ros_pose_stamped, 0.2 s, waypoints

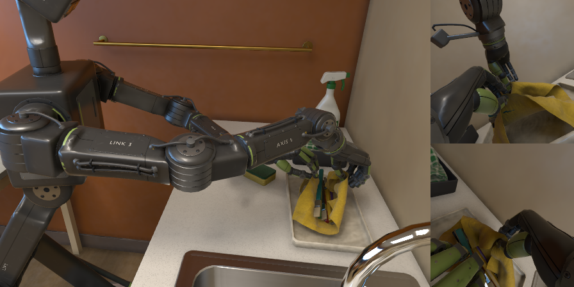R 754 -150 1020, 11 9 -99, 98 13 12, 0, tips 16 45 122, 22 58 125, 4 55 124, -12 52 122, -27 55 109. L 673 -125 1019, 74 -30 -61, -57 23 -79, 0, tips 16 -45 122, 22 -58 125, 4 -54 124, -13 -52 122, -27 -53 109. Base. Camera 341 -809 1483, 10 88 -46, 99 -11 0
right_pose: {position: {x: 0.7537, y: -0.1499, z: 1.0200}, orientation: {x: 0.657, y: 0.751, z: 0.070, w: 0.010}}
right_gripper: {position: 0.0000}
right_thumb: {thumb_x: 0.0163, thumb_y: 0.0455, thumb_z: 0.1218}
right_index: {index_x: 0.0216, index_y: 0.0578, index_z: 0.1254}
right_middle: {middle_x: 0.0042, middle_y: 0.0550, middle_z: 0.1239}
right_ring: {ring_x: -0.0124, ring_y: 0.0523, ring_z: 0.1218}
right_little: {little_x: -0.0271, little_y: 0.0545, little_z: 0.1091}
left_pose: {position: {x: 0.6734, y: -0.1250, z: 1.0191}, orientation: {x: -0.503, y: 0.743, z: -0.366, w: 0.247}}
left_gripper: {position: 0.0000}
left_thumb: {thumb_x: 0.0165, thumb_y: -0.0455, thumb_z: 0.1216}
left_index: {index_x: 0.0220, index_y: -0.0576, index_z: 0.1254}
left_middle: {middle_x: 0.0040, middle_y: -0.0544, middle_z: 0.1238}
left_ring: {ring_x: -0.0127, ring_y: -0.0518, ring_z: 0.1219}
left_little: {little_x: -0.0273, little_y: -0.0534, little_z: 0.1092}
base: {forward: 0.0000, left: 0.0000, turn_left: 0.000}

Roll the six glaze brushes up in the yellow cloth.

right_pose: {position: {x: 0.7517, y: -0.1494, z: 1.0245}, orientation: {x: 0.656, y: 0.751, z: 0.069, w: 0.011}}
right_gripper: {position: 0.0002}
right_thumb: {thumb_x: 0.0180, thumb_y: 0.0625, thumb_z: 0.1133}
right_index: {index_x: 0.0201, index_y: 0.0445, index_z: 0.1200}
right_middle: {middle_x: 0.0040, middle_y: 0.0525, middle_z: 0.1223}
right_ring: {ring_x: -0.0124, ring_y: 0.0527, ring_z: 0.1218}
right_little: {little_x: -0.0270, little_y: 0.0545, little_z: 0.1091}
left_pose: {position: {x: 0.6726, y: -0.1253, z: 1.0236}, orientation: {x: -0.503, y: 0.743, z: -0.366, w: 0.248}}
left_thumb: {thumb_x: 0.0172, thumb_y: -0.0594, thumb_z: 0.1150}
left_index: {index_x: 0.0198, index_y: -0.0463, index_z: 0.1209}
left_middle: {middle_x: 0.0045, middle_y: -0.0515, middle_z: 0.1226}
